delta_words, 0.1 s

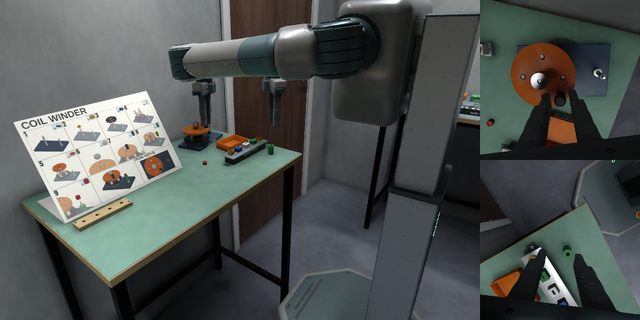R 118 387 1164, 0 100 0, 21 0 -98, 45. L -156 417 1273, -2 100 -7, 32 7 95, 30. Base. Camera 514, -1 43 90, 100 3 0

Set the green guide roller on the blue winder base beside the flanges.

R left 6 down 17 near 10 tipaway 0 L up 27 near 7 tipaway 3 tipright 2
